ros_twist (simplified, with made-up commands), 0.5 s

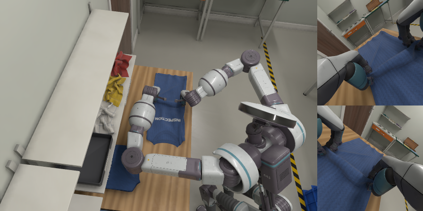R 675 -5 820, 1 1 -100, 81 -58 0, 4, tips 23 50 151, 30 74 154, 6 73 154. L 807 148 821, 0 0 -100, -70 71 0, 2, tips 23 -50 151, 30 -73 154, 6 -72 153. Base. Camera -4 791 2194, 45 -38 -81, -57 -82 7

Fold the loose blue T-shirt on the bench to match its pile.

right_twist: {linear: {x: -0.006, y: -0.007, z: 0.103}, angular: {x: -0.02, y: -0.01, z: 0.00}}
right_gripper: {position: 0.000}
right_thumb: {thumb_x: 0.000, thumb_y: 0.002, thumb_z: 0.000}
right_index: {index_x: 0.000, index_y: 0.000, index_z: 0.000}
right_middle: {middle_x: 0.000, middle_y: -0.002, middle_z: -0.001}
left_twist: {linear: {x: -0.003, y: -0.001, z: 0.104}, angular: {x: -0.02, y: -0.01, z: 0.00}}
left_gripper: {position: 0.000}
left_thumb: {thumb_x: 0.000, thumb_y: 0.000, thumb_z: 0.000}
left_index: {index_x: 0.000, index_y: 0.000, index_z: 0.000}
left_middle: {middle_x: 0.000, middle_y: 0.000, middle_z: 0.000}
cmd_vel: {linear: {x: 0.000, y: 0.000}, angular: {z: 0.000}}
